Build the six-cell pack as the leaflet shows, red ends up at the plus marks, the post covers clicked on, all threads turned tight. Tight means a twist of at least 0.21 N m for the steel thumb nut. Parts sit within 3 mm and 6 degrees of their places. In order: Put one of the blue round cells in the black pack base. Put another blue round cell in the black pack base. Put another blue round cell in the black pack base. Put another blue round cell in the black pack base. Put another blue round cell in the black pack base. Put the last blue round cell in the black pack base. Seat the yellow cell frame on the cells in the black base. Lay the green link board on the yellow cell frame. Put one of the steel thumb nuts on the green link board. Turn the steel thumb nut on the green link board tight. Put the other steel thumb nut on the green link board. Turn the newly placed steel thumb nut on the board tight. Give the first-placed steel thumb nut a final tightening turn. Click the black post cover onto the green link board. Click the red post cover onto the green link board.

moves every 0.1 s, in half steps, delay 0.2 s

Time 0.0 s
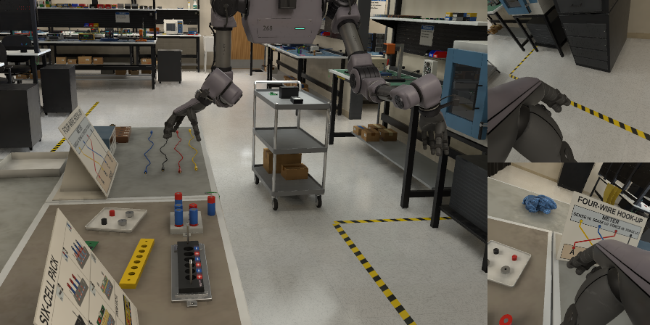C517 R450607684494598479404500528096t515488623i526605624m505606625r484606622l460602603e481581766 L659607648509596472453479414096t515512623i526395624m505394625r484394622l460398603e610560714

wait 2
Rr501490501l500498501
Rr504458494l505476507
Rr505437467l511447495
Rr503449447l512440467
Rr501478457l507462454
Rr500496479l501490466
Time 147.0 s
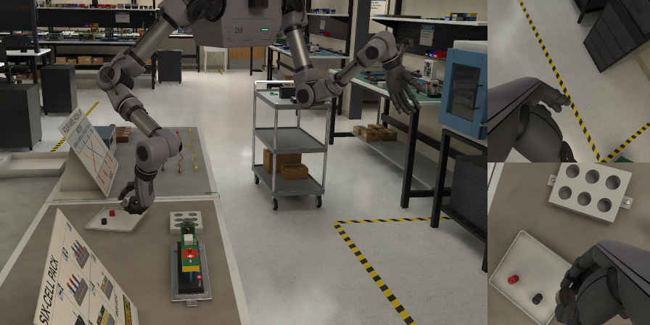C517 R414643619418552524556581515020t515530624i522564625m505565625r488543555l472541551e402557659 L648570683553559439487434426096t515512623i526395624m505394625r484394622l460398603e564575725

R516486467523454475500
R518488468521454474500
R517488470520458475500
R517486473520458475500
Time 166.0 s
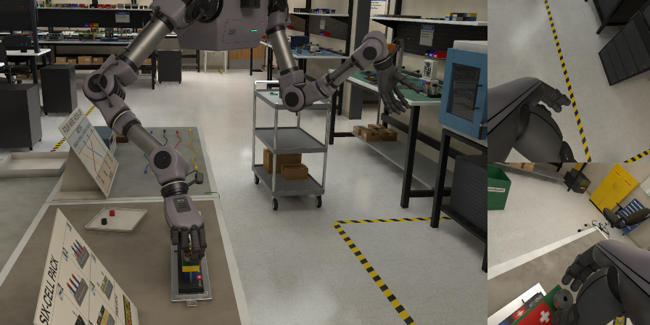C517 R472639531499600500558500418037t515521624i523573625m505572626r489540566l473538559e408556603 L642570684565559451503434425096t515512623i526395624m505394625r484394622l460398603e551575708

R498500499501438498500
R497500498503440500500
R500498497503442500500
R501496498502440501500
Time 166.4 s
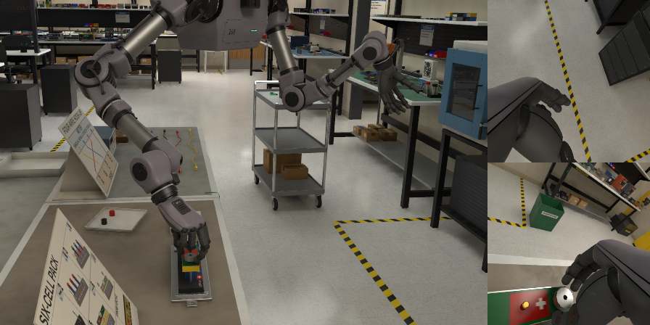C517 R472640531499600499589500455036t515521624i523573625m505572626r489540566l473538559e405546592 L642570684565559451503434425096t515512623i526395624m505394625r484394622l460398603e551575708

R501496498502432501500
R501496498503416500500
R503498500504404498500
R503500500504394498500
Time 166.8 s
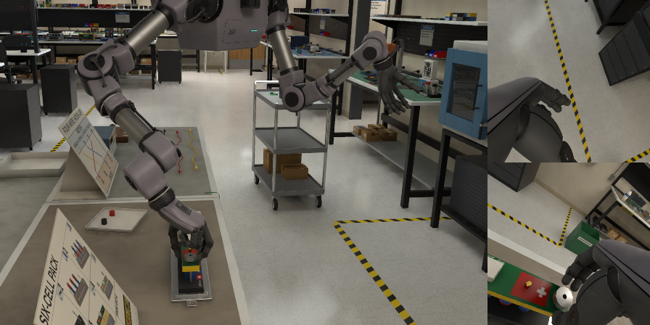C517 R472639530498600499600502502036t515521624i523573625m505572626r489540566l473538559e410542582 L642570684565559452503434425096t515512623i526395624m505394625r484394622l460398603e550575708

R503504500503392500500
R500506500502390501500
R502506501503402502500
R503502502502444504500
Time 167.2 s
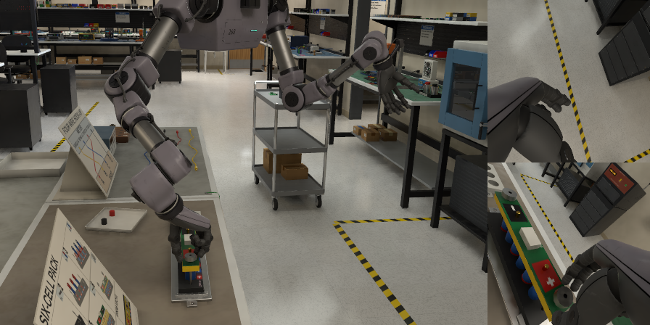C517 R472640530501600499569500572036t515521624i523573625m505572626r489540566l473538559e429552577 L642570684565559452503434425096t515512623i526395624m505394625r484394622l460398603e550575708

R503500502502482504500
hold
hold
R500498500500504500500t500502500i500497500m500497500
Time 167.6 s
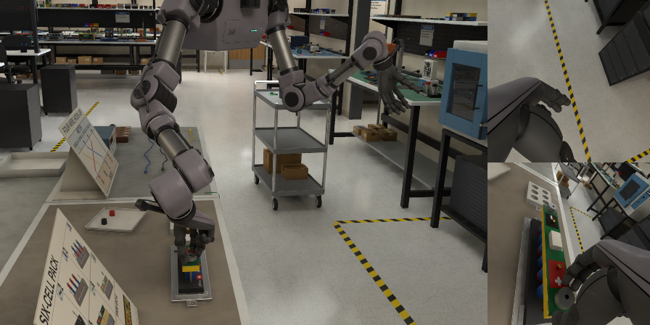C517 R472641530500600500539500592036t515521624i523573625m505572626r489540566l473538559e446557575 L642570684565559452503434425096t515512623i526395624m505394625r484394622l460398603e550575708

R499498502500506500500t500505500i499494500m500494500
R497500500499508502500t500509500i499491500m500491500
R500500500500510500500t500510500i500495500m500494500
R500500500500518500500t500503500i499494500m500494500
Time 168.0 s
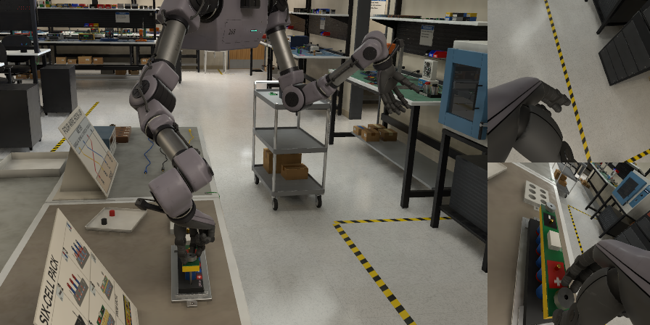C517 R472640530500600500542500591029t515524624i522568625m505568626r489540566l473538559e445556575 L642570684565559451503434425096t515512623i526395624m505394625r484394622l460398603e551575708

R500500500500532500500i500497499m500498499
R500502500500564500500t501508497i500494498m500495497r500500498l500500498
R498500499500594500500t502516495i499493497m500493496r500500497
R497500500500606500500t502517495i499492497l500500497
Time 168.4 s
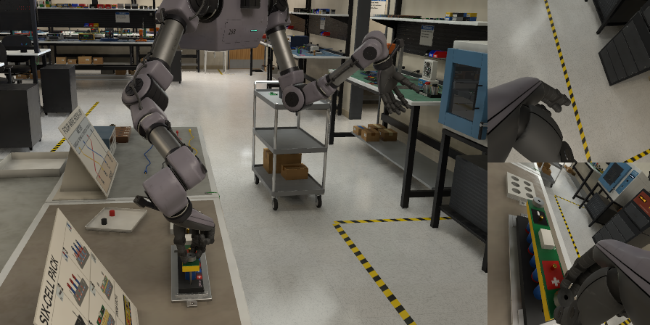C517 R472641530499600500559501580022t514527625i522564626m505563626r489540566l473538559e440556575 L642570684565559451503434425096t515512623i526395624m505394625r484394622l460398603e551575708

R499500502500610497500i499490498m500492498r500500497
R500500503500598497500r500500497l500500498
R499500502498584499500t503515496l500500498
R499502502498574499500m500493497r500500497l500500498
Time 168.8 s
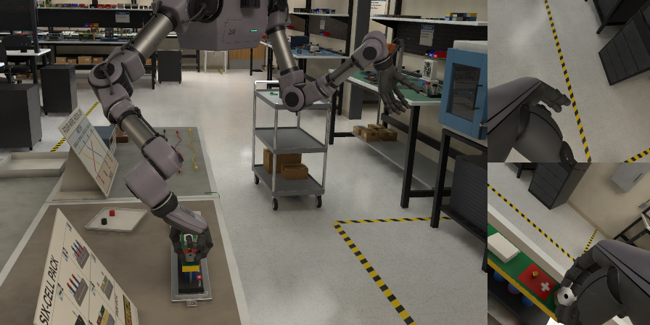C517 R472641530499600500599501516020t514529624i522564625m505563625r489540562l473538556e418548580 L642570684565559451503434425096t515512623i526395624m505394625r484394622l460398603e551575708

R499502502498568499500
R500500503498564499500i499491497r500501497l500501498
R500500503498560499500
R502502501498562499500
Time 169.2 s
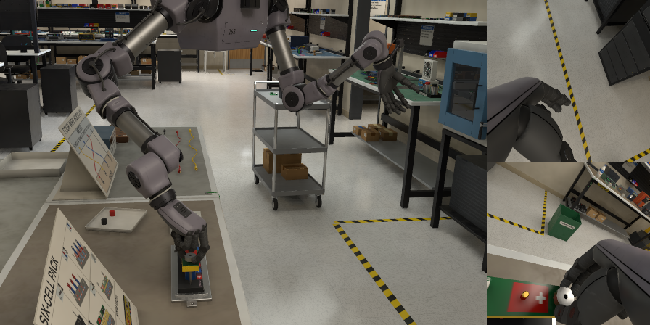C517 R472641530499600501593501463019t515529624i522564626m505562625r489540559l473538554e408544587 L642570684565559451503434425096t515512623i526395624m505394625r484394622l460398603e551575708

R502500501498566499500r500501498l500501498
R502500501497568500500
R503502500497574500500
R503502500497590500500
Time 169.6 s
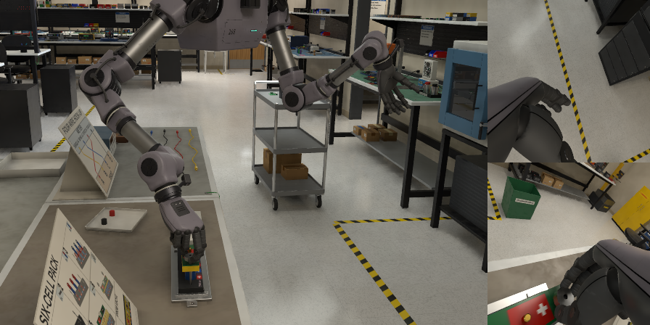C517 R472641531500600501565501424019t515529624i522564626m505562625r488542556l473539552e406552598 L642570684565559451503434425096t515512623i526395624m505394625r484394622l460398603e551575708

R503500500497606500500
R503500500497608500500
R504500498499608502500
R504500498499612502500
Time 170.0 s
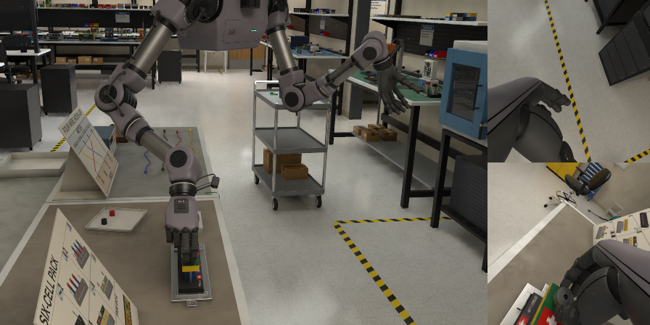C517 R472641531500600500501500400019t515529624i522564625m505562625r488542556l472539551e414563608 L642570684565559451503434425096t515512623i526395624m505394625r484394622l460398603e550575708

R504500498499610502500
R502500497500612503500
R502500497502612501500
R502500497500610503500
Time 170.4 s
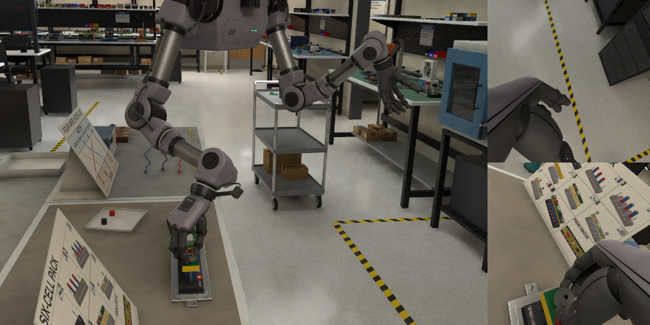C517 R472641531501600500427500431019t514528624i522564625m505562625r488542556l472539551e434574609 L642570684565559452503434425096t515512623i526395624m505394625r484394622l460398603e550575708

R502500497500610503500t504517495m500495498r500501500l500501500
R501498496500610503500
R500498497502596501500
R500498497502556501500
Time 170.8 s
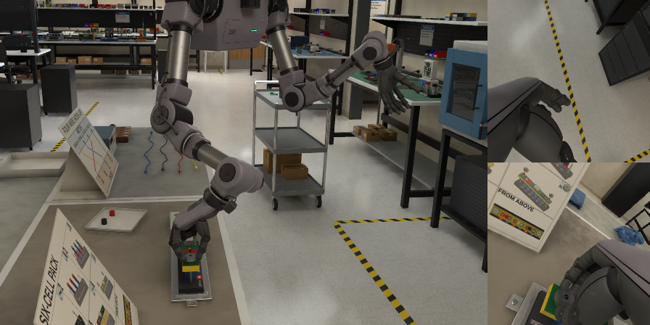C517 R472641530501600500400501507019t514529624i522564625m505562625r488543556l472540551e454574598 L642570684565559452503434425096t515512623i526395624m505394625r484394622l460398603e550575708

R500498497
hold
hold
R500498497500498500500t503511497i499494498m500496498
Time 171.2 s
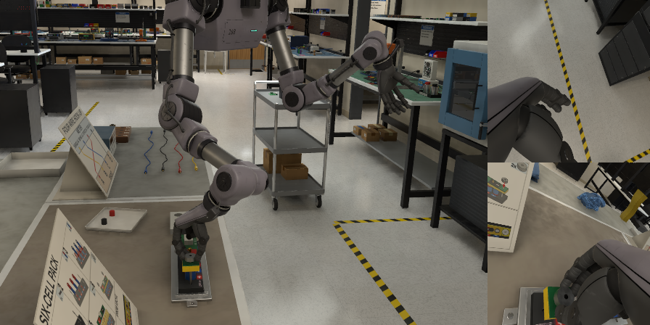C517 R472641530500600500409500541020t514529624i522564625m505563625r488543556l472540551e460570589 L642570684565559452503434425096t515512623i526395624m505394625r484394622l460398603e550575708

R500498497500494500500t501502500i500499500m500499500
R500496497499486502500t500499500i500501500m500501500
R500492497499472502500
R500492497500438500500t500499500i500501500m500501500
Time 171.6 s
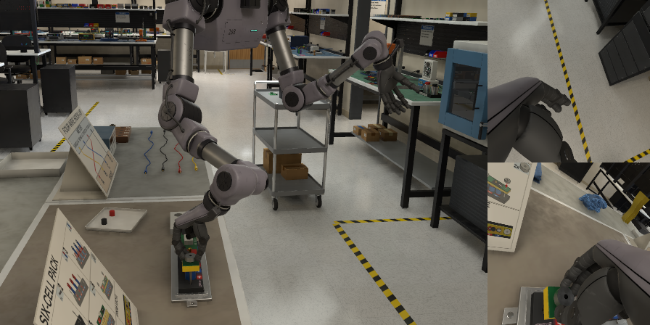C517 R472641530500600500407500538021t514528624i522565626m505563625r488543556l472540551e460570590 L642570684565559451503434425096t515512623i526395624m505394625r484394622l460398603e551575708

R500494500500406500500
R502498501500392500500t500497500i500503500m500503500
R502500501500390500500t500494500i501506500m500508499r500498504l500499503
R500502500500388500500m500507500r500497506l500499504
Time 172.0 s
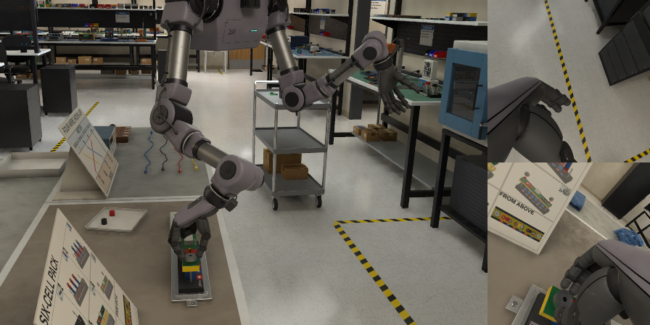C517 R472639530500600500401500486024t514527624i522566626m505565626r488543556l472540551e453573597 L642570684565559451503434425096t515512623i526395624m505394625r484394622l460398603e551575708

R499502502498390499500m500504500r500497507l500499504
R499500502500388497500t501499500r500499506l500499505
R499500502500390497500r500500504
R499500502500390497500l500499503
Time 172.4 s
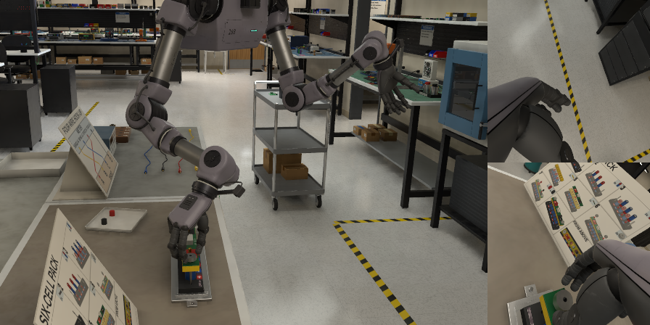C517 R473639530499600500444500417036t514521624i523572626m505572625r489540562l473539555e435574609 L642570684565559451503434425096t515512623i526395624m505394625r484394622l460398603e551575708

R499500502501388498500r500500501l500499502
R500500500501390498500r500500501
R498498499501396496500
R498498499501410496500
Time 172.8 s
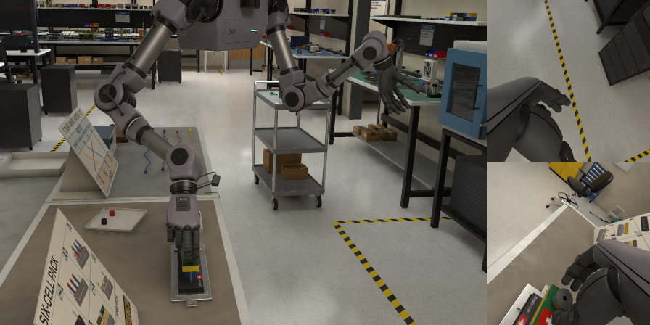C517 R473639531498600500523501403036t515521624i523572626m505572625r489540565l473538559e414563608 L642570684565559451503434425096t515512623i526395624m505394625r484394622l460398603e551575708

R497498498501428498500
R497500498501436498500
R497500498501440498500
R498500496503442500500
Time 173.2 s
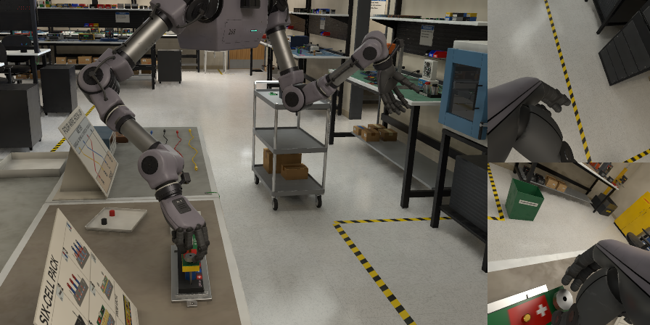C517 R472639531499600500577501436036t515521624i523572626m505572625r489540566l473537560e405551598 L642570684565559451503434425096t515512623i526395624m505394625r484394622l460398603e551575708

R501498498503442500500
R501496498503440500500
R500498500502430501500
R501496498503416500500
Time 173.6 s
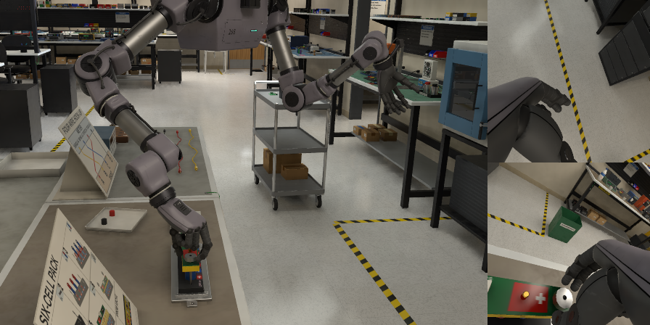C517 R472640531499600499597501476036t515521624i523572626m505572625r489540566l473537560e407543586 L642570684565559451503434425096t515512623i526395624m505394625r484394622l460398603e550575708

R501496498503406500500
R501500498503400500500
R501504498503392500500
R503506500502390501500
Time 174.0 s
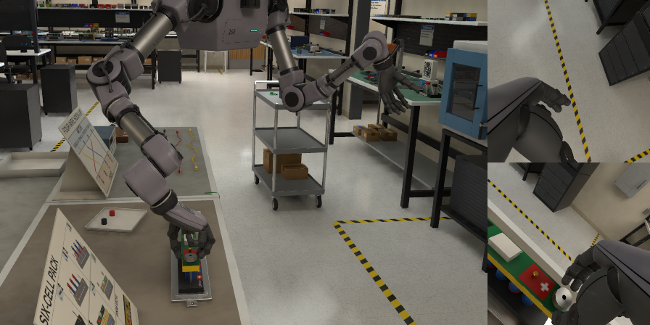C517 R472639530500600498592501539036t515521624i523572626m505572625r489540566l473537560e417546579 L642570684565559452503434425096t515512623i526395624m505394625r484394622l460398603e550575708

R502506501503408502500
R502502504505450503500
hold
R497500500500498503500
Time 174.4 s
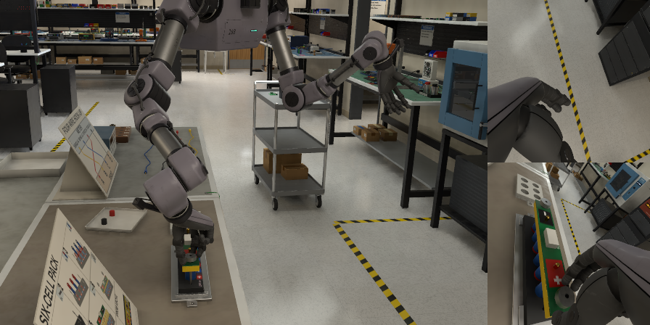C517 R472641530502600499544500590036t515521624i523572626m505572625r489540566l473537560e442556575 L642570684565559452503434425096t515512623i526395624m505394625r484394622l460398603e550575708

R500500500
hold
Rt500502500i500496500m500497500
R500500500502504501500t500506500i499493500m500494500
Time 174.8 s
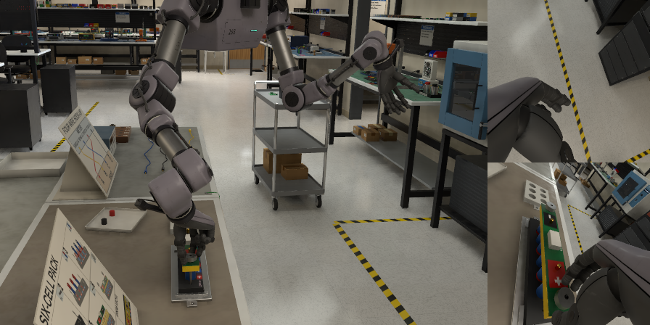C517 R472641530500600500541500591036t515521624i523572626m505572625r489540566l473537560e445556575 L642570684565559451503434425096t515512623i526395624m505394625r484394622l460398603e550575708

R500500500502506501500t500509500i499493500m500491500
R500500500500508500500t500510500i499494500m500495500
R500500500500512500500t500504500i499494500m500495500
R500500500500520500500t500502499i500497499m500499499
